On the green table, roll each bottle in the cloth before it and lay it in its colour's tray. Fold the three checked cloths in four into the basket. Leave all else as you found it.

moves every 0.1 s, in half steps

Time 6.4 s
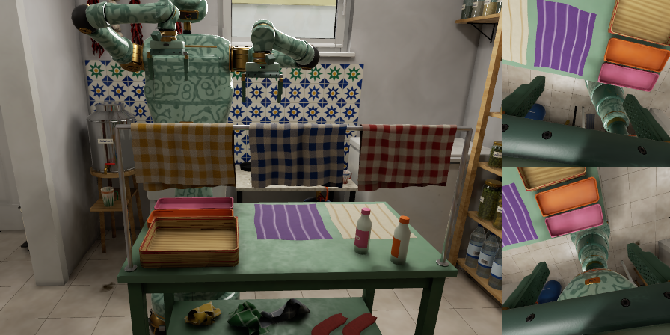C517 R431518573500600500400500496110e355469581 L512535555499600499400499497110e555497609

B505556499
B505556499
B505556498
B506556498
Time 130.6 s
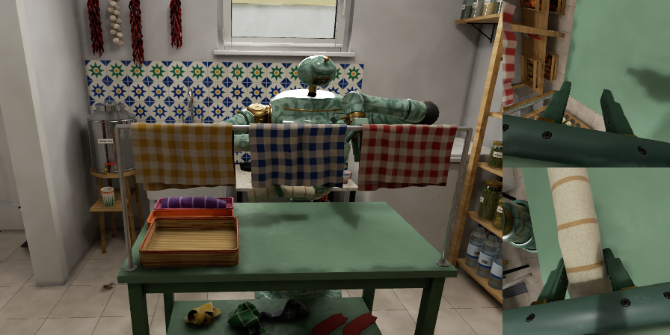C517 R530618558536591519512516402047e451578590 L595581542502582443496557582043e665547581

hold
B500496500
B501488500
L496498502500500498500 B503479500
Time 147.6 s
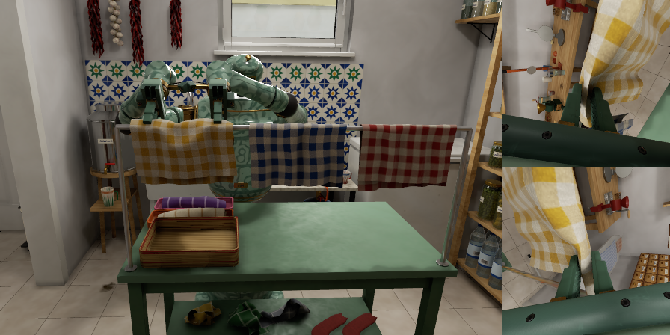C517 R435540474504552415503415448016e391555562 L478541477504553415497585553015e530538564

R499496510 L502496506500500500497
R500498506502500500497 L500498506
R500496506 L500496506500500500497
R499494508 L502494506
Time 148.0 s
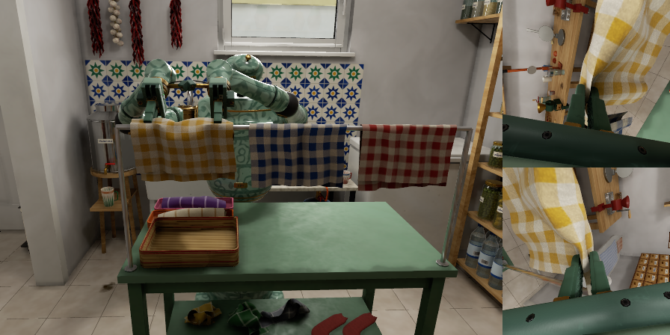C517 R435540476504553415503415447011e390555562 L478540478504553415497585553006e531537564

R499494508500500500497 L501494508500500500497
R501494508 L499494508
R501492508500500500497 L499494508
R499492508 L499494510
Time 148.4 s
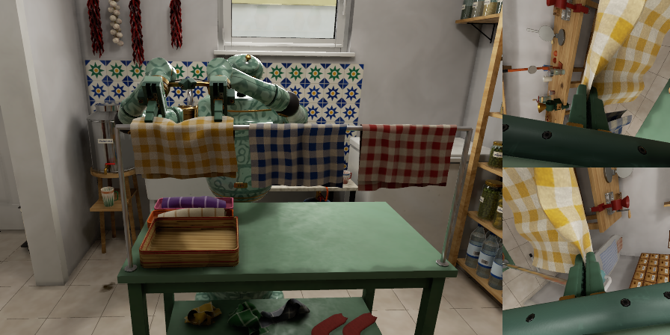C517 R435539477504553415503415447002e390554563 L478539480504553415497585553002e532537564

R500496506
L500498504500500500507
hold
hold
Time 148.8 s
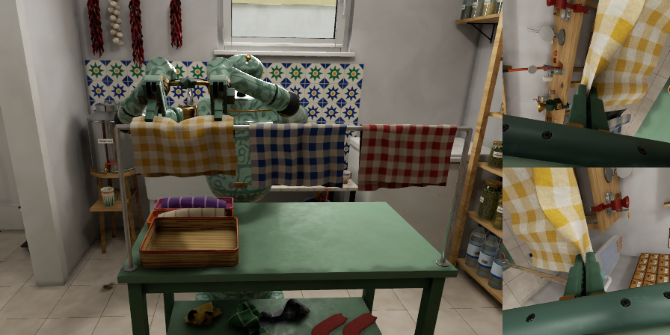C517 R435538478504553415503415447002e390554563 L478539480504553415497585553002e532537564

hold
hold
hold
hold
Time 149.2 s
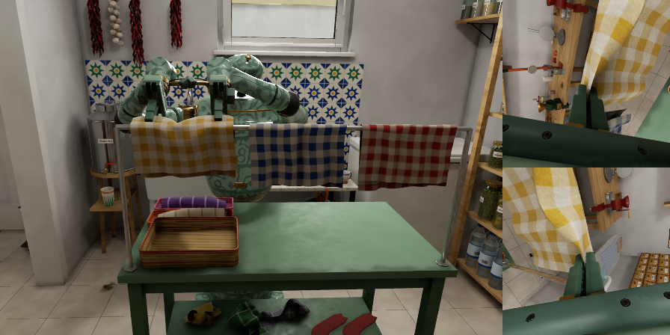C517 R435538478504553415503415447002e390554563 L478539480504553415497585553002e532537564

hold
hold
hold
hold
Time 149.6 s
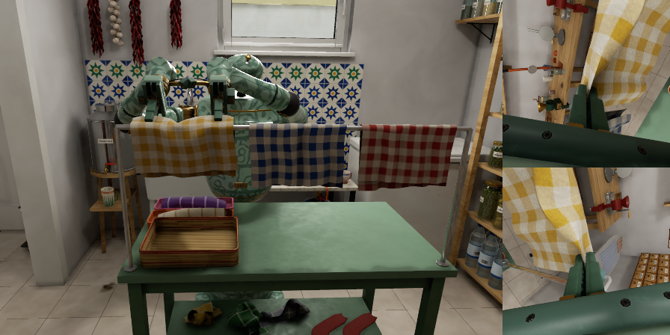C517 R435538478504553415503415447002e390554563 L478539480504553415497585553002e532537564

hold
hold
R499488508498500500500 L499488508
R499476516 L501476514498500500500
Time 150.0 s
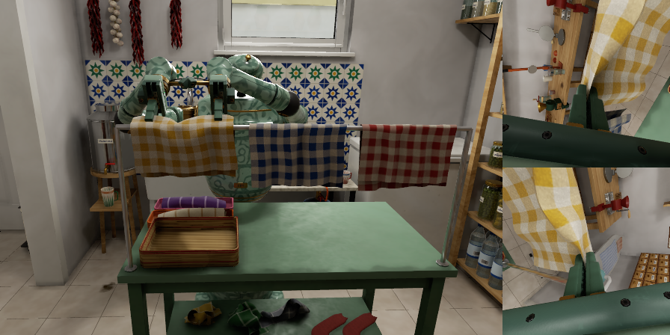C517 R435538478504553415503415447002e389554563 L478539480504553415497585553002e532536564

R498468520498500500500 L500468520
R500464522 L502464520498500500500
R500462524498500500500 L502460522
R500462526 L502460524498500500500
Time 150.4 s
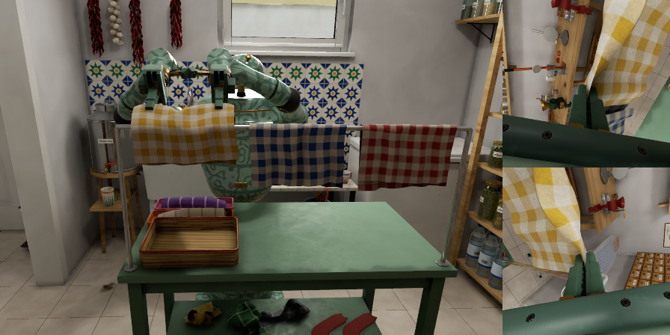C517 R435530483505552414503414448002e389550564 L478530485504552415497585552002e532533565

R498460526498500500500 L502460526e505474510
R498462526 L502464528498498500500
R500470528498500500500 L502468528
R500476530 L502474528498500500500
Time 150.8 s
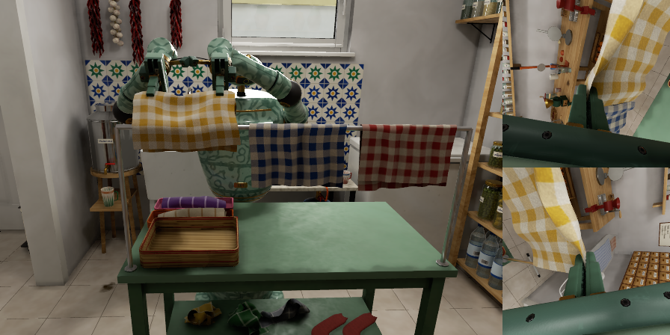C517 R434523489505550414503414450002e388545566 L478523491505551414497586551002e534528567

R500480530 L504480530
R502482532 L506484533
R503484536 L505486537
R505486538 L507486541
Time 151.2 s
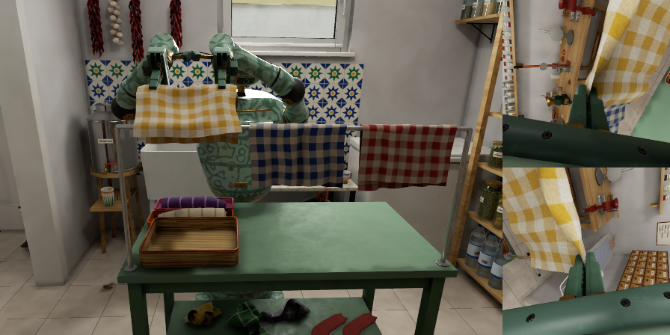C517 R435519496505550414503414450002e386543568 L479519498504550414497587550002e537526568

R509486541 L509488541
R511488541 L511488539
R513490539 L511490539
R513492535500500500500 L511492537
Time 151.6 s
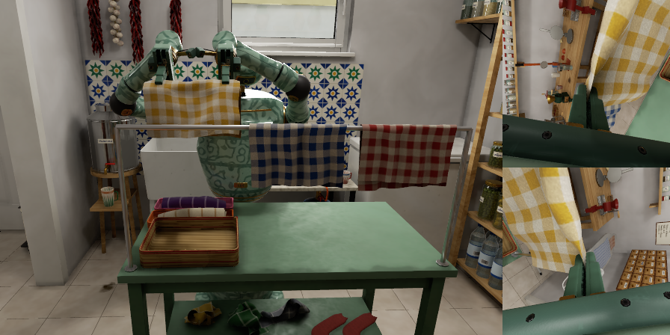C517 R437517504505550414503413450002e384539570 L481517507504550413497587550002e542523568

R514494531 L514494531
R516496527 L516496525
R518502521502500500500 L518504521504500500500
R525510520506500500500 L525510520506500500500
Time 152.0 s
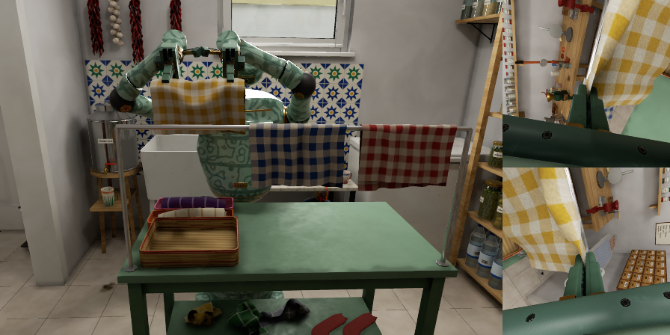C517 R440516510504550414503413450002e384536572 L484516512504550414497586550002e547521569

R531516518506500500500 L529518518506500500500
R535524519506500500500 L535524519506500500500
R541532519508500501500 L541532519508500501500
R545536517508500501500 L545538517508500499500
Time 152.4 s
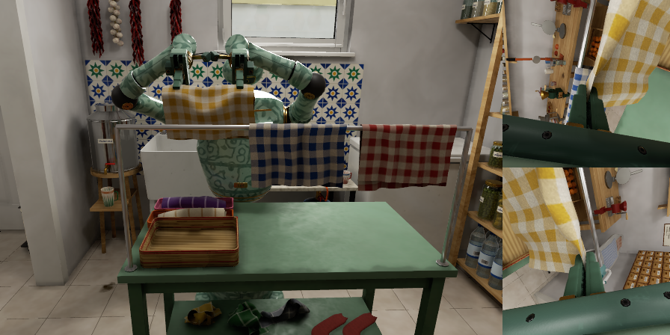C517 R446521514504554416503416446002e387534571 L491521516504554416497584554002e556521569

R547542518506500498500 L547544516508498499500
R549546516506500498500 L549548516508498501500
R549548516506500500500 L549550516508500501500
R553550514508498501500 L551550516508500501500
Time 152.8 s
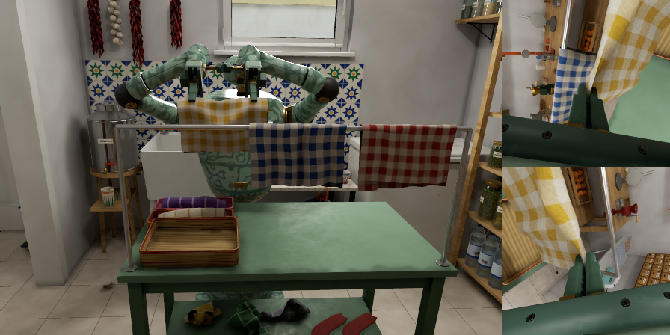C517 R458532518504559419503419441002e391533568 L503532520504559419497581559002e569525569

R553552512508498501500e532508478 L551552514508500501500
R549552512506500500500 L549550512508500501500
R547548510506500500500 L548550508508500499500
R546544507506500500500 L544546507506500498500
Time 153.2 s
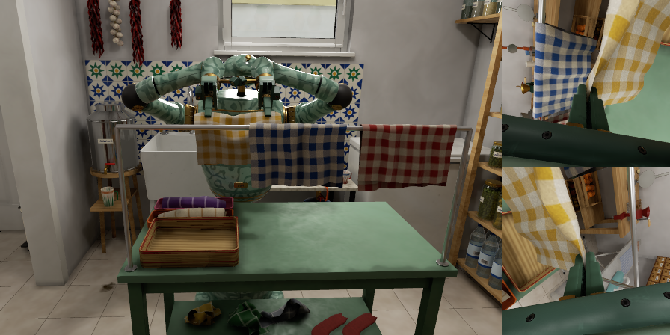C517 R468543519504562422503422438002e399534564 L513542522504562422497578562002e581532571

R544544505506500500500 L542544505506498500500
R544546501506498500500 L544544501506498500500e538540505
R544546497506498498500 L544546497506500500500
R544546495504500498500 L544548495
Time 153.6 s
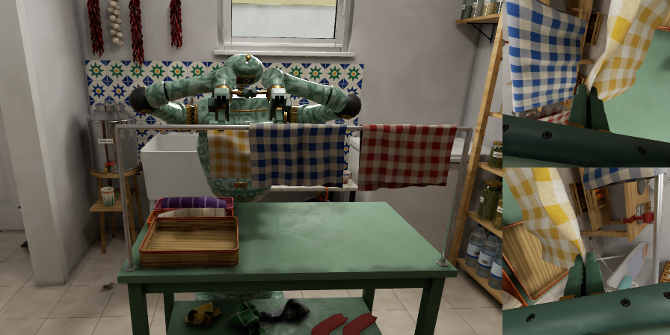C517 R478553520504566425504425434002e407536560 L522553522504566425497575566002e590541572

R545548493504500500500 L545548493504500500500
R545548493504500500500 L545548493506500500500
R545548489504500500500e544534481 L545550489506500498500
R545550487504500500500 L545550487504500500500
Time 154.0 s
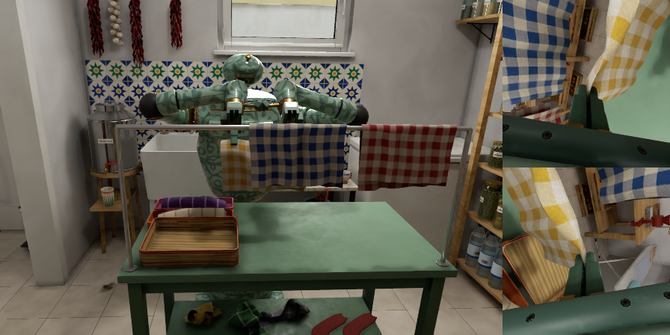C517 R488564518503568427503427432002e416542556 L533564520504569427497573569002e599551575

R543550487504500500500 L545550487504500500500
R543550489504498500500 L543550489504500500500
R541548489504498500500 L541548489504500500500
R537548487504500500500 L539546487504500500500
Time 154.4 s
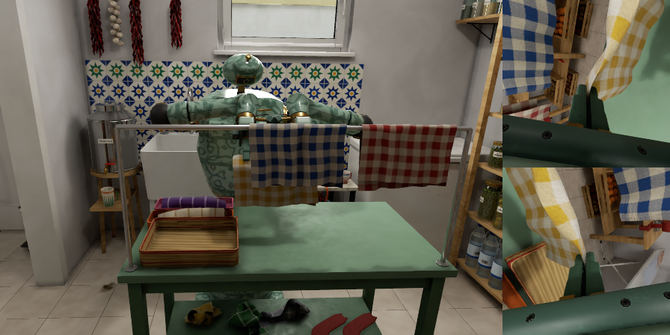C517 R498575515503571430504430429002e425549553 L542575517503571429496571571002e606561581

R535546487504500498500 L535546487504500500500
R533544488504500498500 L531544488504500500500
R527542490504500500500 L529542490504500500500
R525540492504500500500 L527540492504498500500
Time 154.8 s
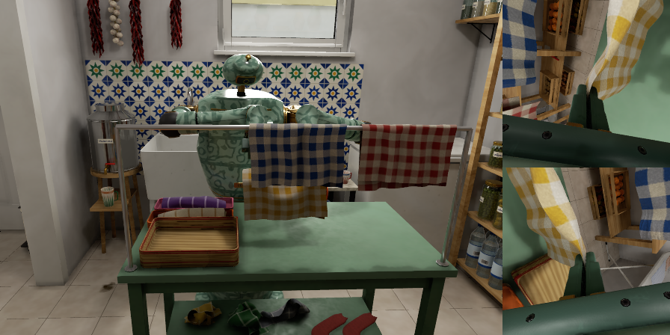C517 R506587511503574433504432426002e432556552 L551587514503573432496568573002e610567585

R523540494504498500500 L523540494504498500500
R519540493 L519540493504500500500
R519538493502500500500 L519538493
R516534495 L516534495504500500500
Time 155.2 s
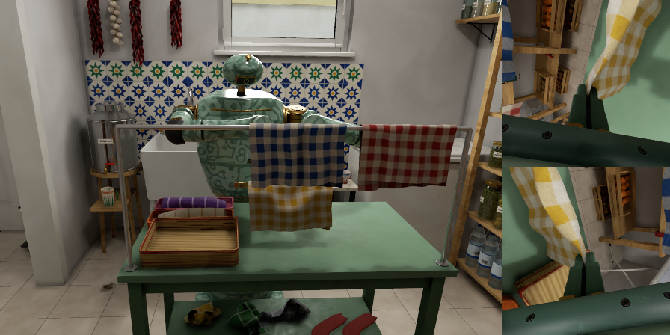C517 R511596509503575434504434425002e437561552 L556596512503575434496566575002e612572588

R512530497502500500500 L512528497
R508522497504500498500 L508522497502500500500
R504512498 L506512500
hold
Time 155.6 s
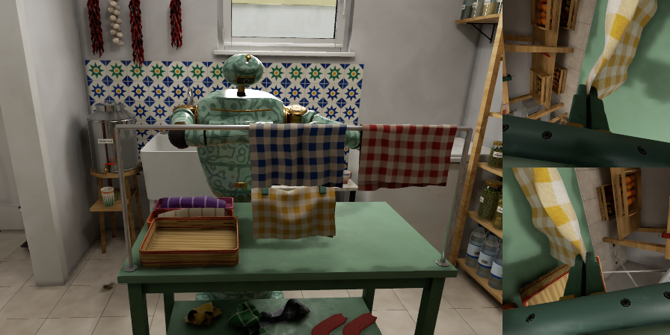C517 R513601508503577436504436423002e439564553 L558601511503577436496564576002e612574590

L500498502
hold
hold
hold
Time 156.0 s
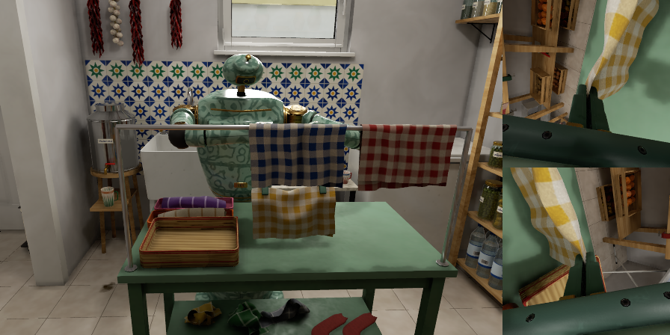C517 R513601508503577436504436423002e439564553 L558601511503576436496564576002e612574590

R500498502
hold
hold
hold
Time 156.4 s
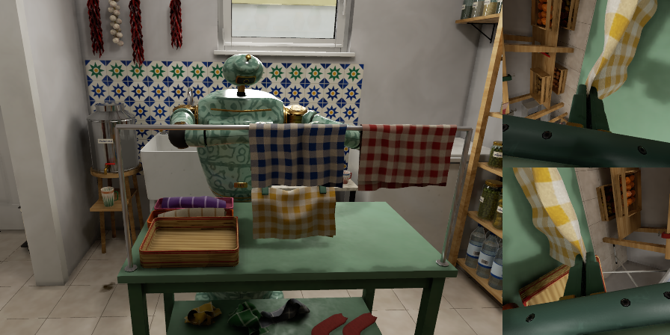C517 R513601508503577436504436423002e439564553 L558601511503576436496564576002e612574590

hold
hold
hold
R498506504 L500506502502500500500
R498514506502500500500 L500514506504500500500
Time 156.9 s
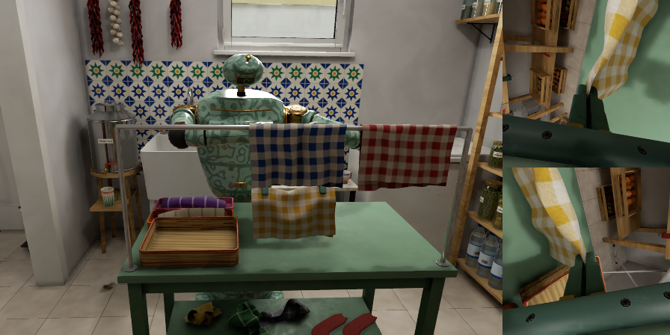C517 R513602509503577436504436423002e439565553 L558602511503577436496564577002e612574590

R497520508 L499520508
R497522508504500500500 L501522508502500500500
R497524510 L501524510504500498500
R497526512504500500500 L501524512
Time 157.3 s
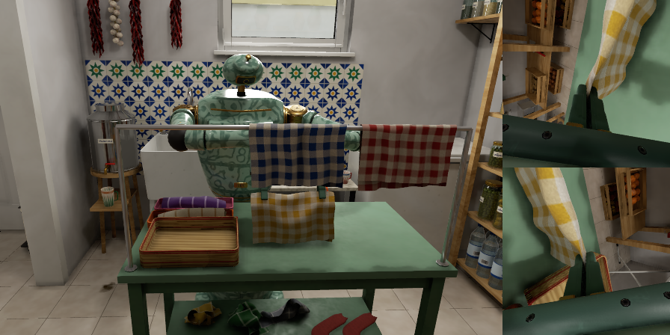C517 R513607510503578438504438422002e439567553 L558607512503578438496562578002e613576591

R499526514 L499526514504500500500
R499526518504500500500 L499526518
R498528524506500500500 L498526524504500500500
R498528528 L498528528506500500500
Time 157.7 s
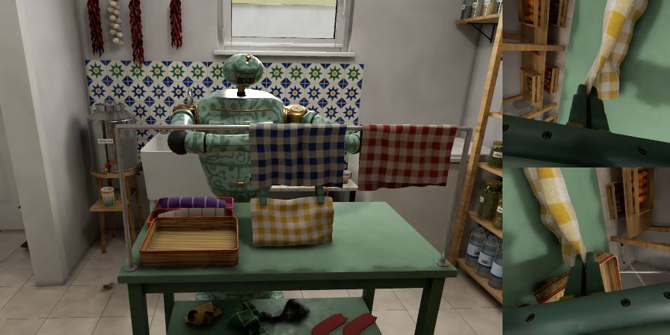C517 R513613514503580441504440420002e438570553 L558613516503580440496560580002e614578593

R498528530504500500500 L498530530506500500500
R499530534506500500500 L499530534506500500500
R499532536506500500500 L499530536
R499530536504500500500 L497530536504500500500
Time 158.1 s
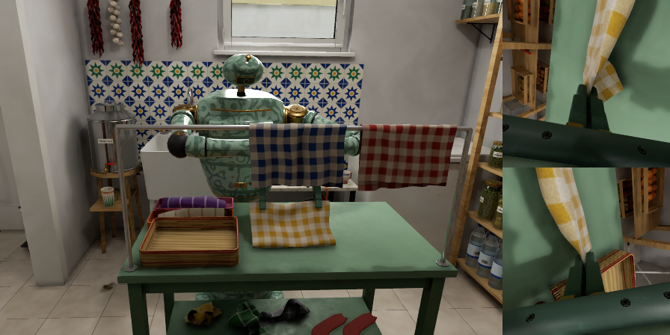C517 R512620521503582443504443418002e438574553 L558620523503582443496557582002e615579596

R497530536504500500500 L497530536506500500500
R497530536506500500500 L497530536506500500500
R497528534506500500500 L497528536504500500500
R499526534 L497526534504500500500
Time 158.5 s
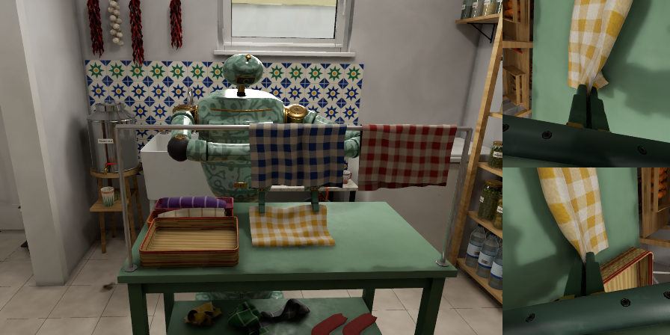C517 R512626528503584446504446416002e438577554 L557626530503584446496554584002e617581600

R499524534504500500500 L498524532506500500500
R498524532506500500500 L498524530
R498524530 L498526530504500500500
R498524532504500500500 L498524532504500500500
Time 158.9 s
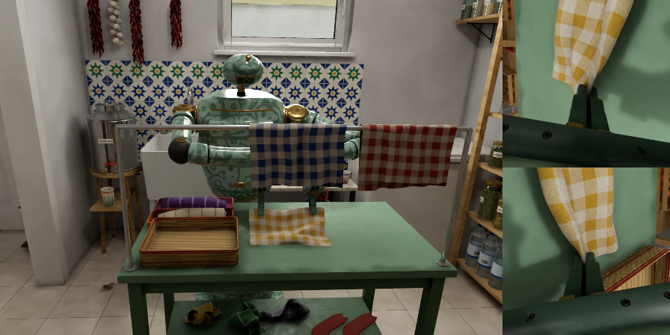C517 R512632535503586449504449414002e438580554 L557632538503586449495551586002e618582603

R498524532504500500500 L499524534504500500500
R498524532504500500500 L500524532504500500500
R498522532504500500500 L498522532504500500500
R500522530504500500500 L498520530504500500500
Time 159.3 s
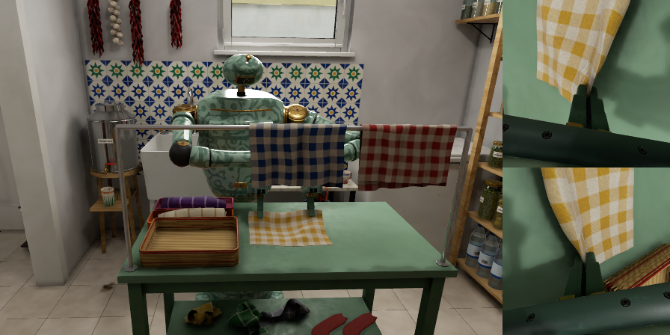C517 R511638542502587451504451413002e439582555 L557638545502587451495549587002e619584606

R500518526504500500500 L498518526504500498500
R498516524504500500500 L498516522504500500500
R498514520504500500500 L498514520504500500500
R499510516504500500500 L499510516504500500500
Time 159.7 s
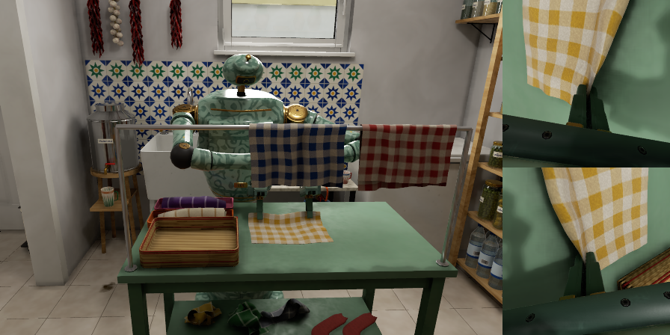C517 R511642547502589454504454412002e439585556 L556642550502589454495546589002e619585608

L499504508
hold
R500500500 L500500502
hold
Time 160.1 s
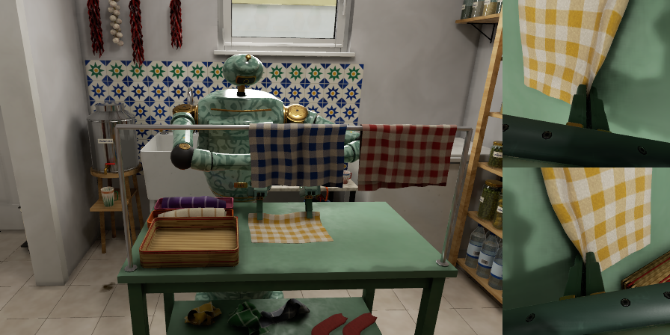C517 R511642548502589455504455411002e440585556 L556642551502589455495545589002e619585608

R500500502500500500509 L500500502500500500510
R500498502 L500498502500500500508
R500498504502500500511 L500498502502500500514
R500498504 L500498504
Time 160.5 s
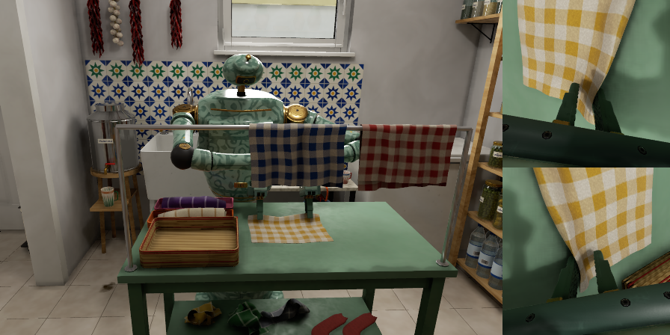C517 R511642549502589455504455411022e440585556 L556642551502590456495544589022e620585608

R500498506504500500500 L500498506502500500500
R499496510 L499498510504500500500
R499496516504500500500 L499496516506500500503
R498496524506500500500e500504500 L498494522506500500500
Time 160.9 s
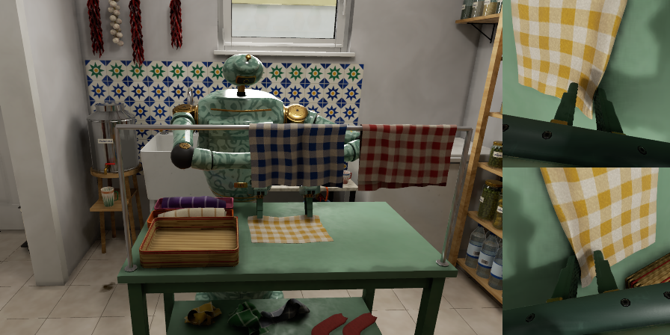C517 R511642552502591458504458409022e440584556 L556642554502591459495541591025e620584608

R498494526508500501504 L498494526506500500500
R498494522506500500500 L498494522506500498500
R501492516506500500500 L499492516506502498503
R499484510510500501500 L499484510510500501500
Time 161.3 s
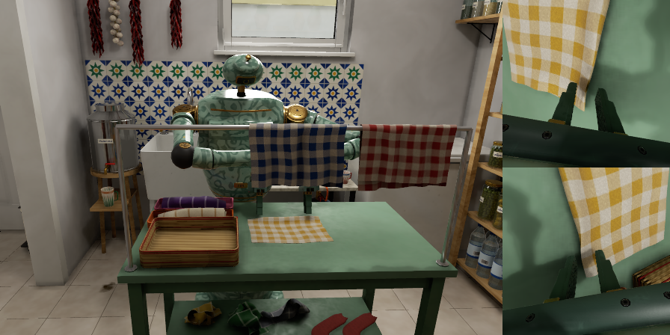C517 R511640556501593463505463407026e440584556 L556640558502593463496537593028e620583609

R500474502514500499504 L500474504514500501500
R500470500516500499500 L498470500516500501500
R500472500516500501500 L498472500516500501500
R500482500 L500482500510500501500
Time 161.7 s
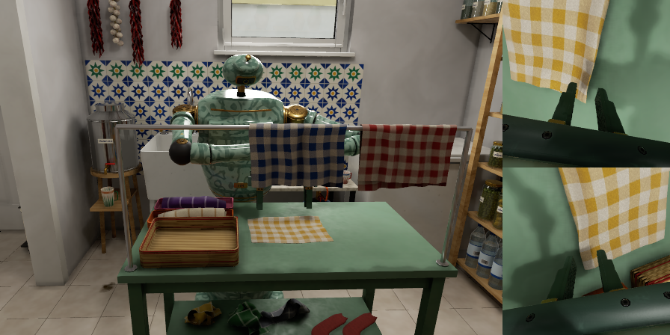C517 R511634556501596474505474404030e439580554 L556634558501597474495526596028e620580606

L500494500504500500503
L500498500500500500500
hold
L500500502
hold
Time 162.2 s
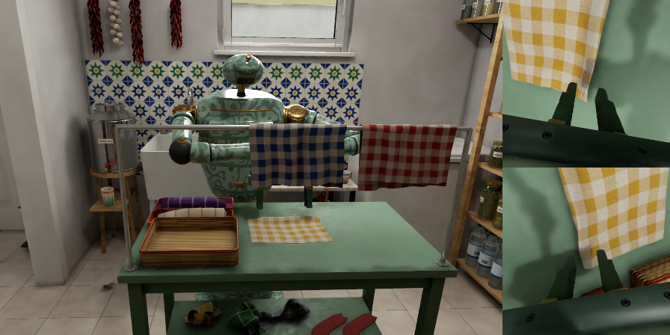C517 R511634556501597474505474404030e439580554 L556634558501597474495526597028e620579605

hold
hold
hold
R502498500504514498500 L495496488504514498500
R506496502508528497503 L492494475506528496503
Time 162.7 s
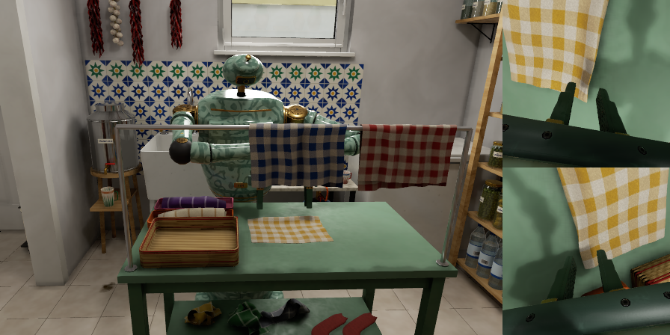C517 R511634556501597475501475403030e439579554 L555634557501597476500524597031e619580604

R510492501508534497500 L490494467508534499500
R512490501508534499500 L489492463508534499500
R512490501508534499500 L487490459508534497500
R514490503506534496503 L485490455508534497503
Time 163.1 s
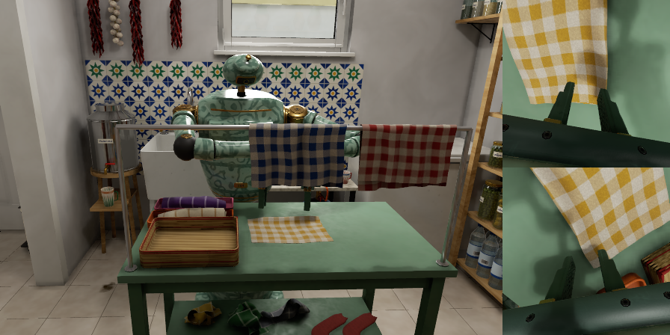C517 R513632556497598482475482405033e443575554 L553632549497598482525518595034e616580598

R514490501506534496500e516492501 L486490453506534498500
R516490501508534497500 L486490453506534498500
R516492501508532497500 L485490457508534497500
R516492501506532496504 L485492459508532497503
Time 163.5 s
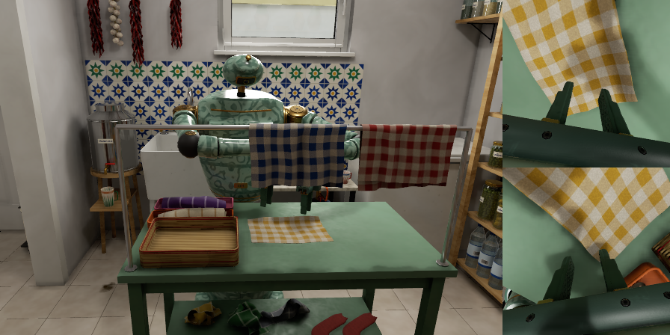C517 R517630556495599489451488414036e447573555 L550630539495599490550511586037e610581589

R516494501508534497500 L485494463506532498500
R518496499508534497500 L484496467506534498500
R518498497504534496500 L484498471504534496500
R518502497502532498500 L484502475502532496500
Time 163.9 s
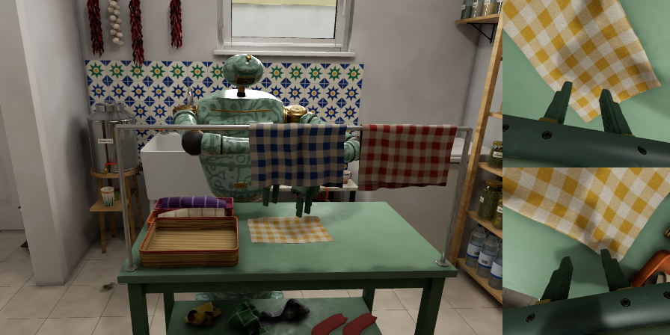C517 R521630556495600495429494429040e451571555 L546630531496600496571506571040e603582581

R521504494500532498500 L482504477500532498500
R523504492500534496500 L480504476500534498500
R523504490500534496500 L480506476500534498500
R523506490500532496500 L478506476500534498500
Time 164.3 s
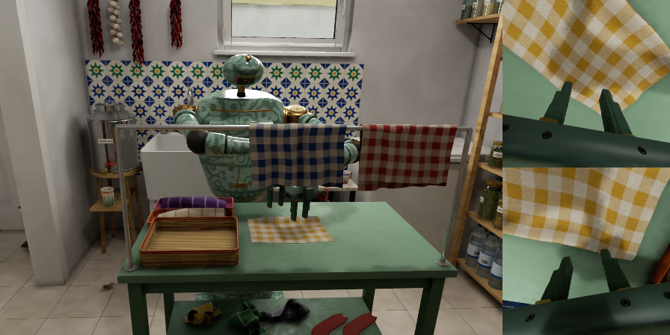C517 R526631554496600497414496450040e455570557 L542631525497600498586504550040e597583576

R525506490500532496500 L477506480500534498500
R523506490500534498500 L479506482500532496500
R521506490500534498500 L481506483500532496500
R519506489500534496500 L485504485500534498500
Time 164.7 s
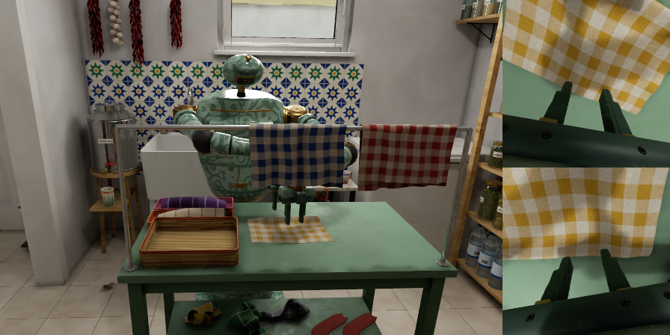C517 R531632552498600499404497474040e460570559 L537632521499600499597501526040e590585572

R515506493500534496500 L487504489500534498500
R510504497500530496500 L488504493500530498500
R506500498500518498500 L494500496500518498500
hold
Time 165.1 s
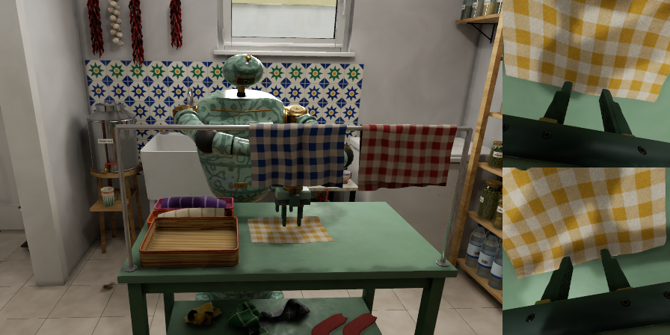C517 R533633550500600500400500495040e462570559 L535633519500600500600500505040e586586570

hold
hold
R502510502 L502510502
R504522504 L504522502
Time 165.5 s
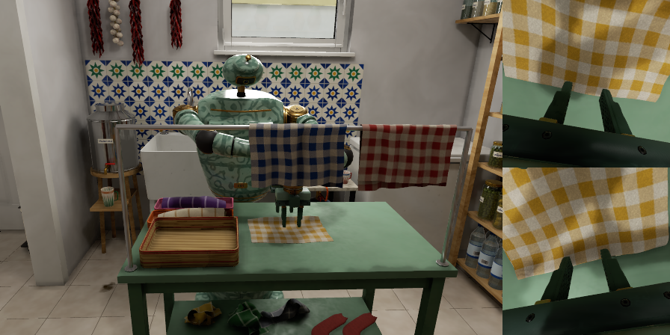C517 R534635551500600500400500495040e462571560 L535635519500600500600500505040e586587570

R506528504 L504530500
R506530504 L502532500
R504530504 L502530500
R504526504 L502526502
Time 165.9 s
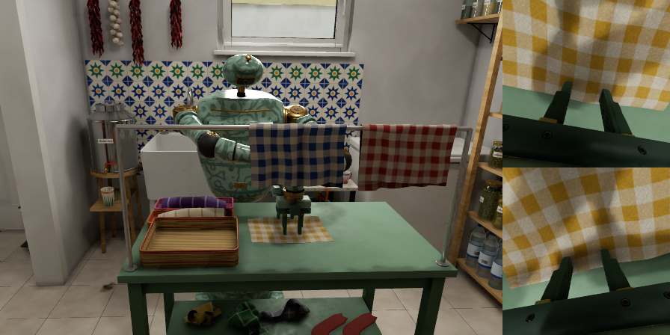C517 R535642551500600500400500495040e464575561 L536642519500600500600500505040e586591572

R502520504 L500522502
R500514502 L500516502
R498512500 L500512500
R500512500 L500510500
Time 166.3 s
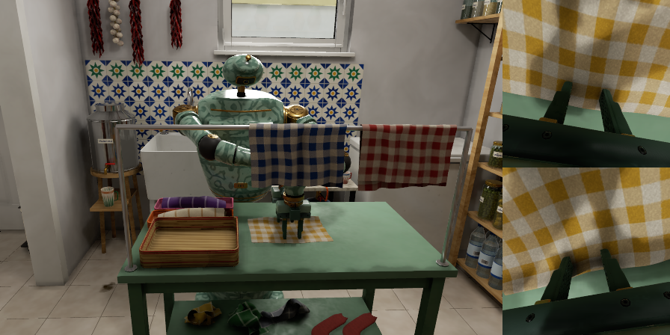C517 R535645551500600500400500495040e464577562 L536646519500600500600500505040e585593573

R500510500 L500508502
R500508502 L500508502
R500508502
hold
hold
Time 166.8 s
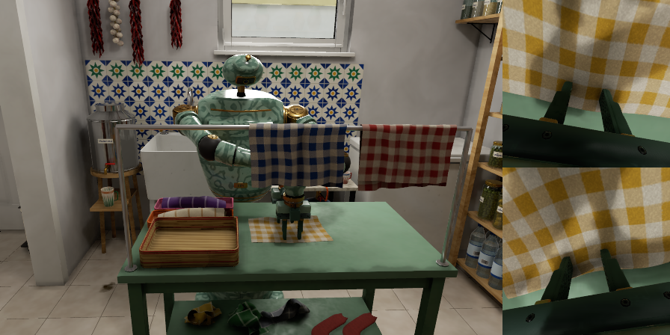C517 R535645551500600500400500495040e464578562 L536646519500600499600500505039e585594573

R500508502502500500494 L500508502502500500494
hold
hold
R500508500500500502500
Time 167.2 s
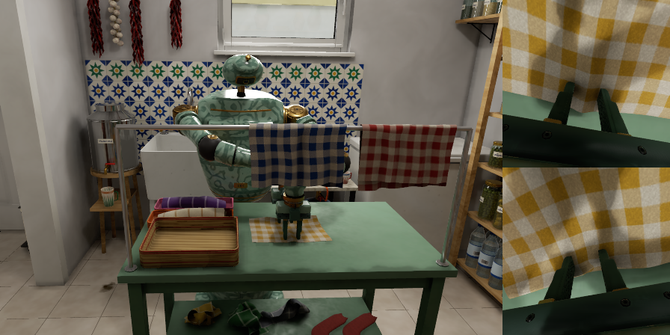C517 R535645551501600500400501495035e464578562 L536646519500600500600500505034e585594573

R500508500500500502494 L502506502500502498495
hold
hold
R498508500500500500494 L502506500502500500495
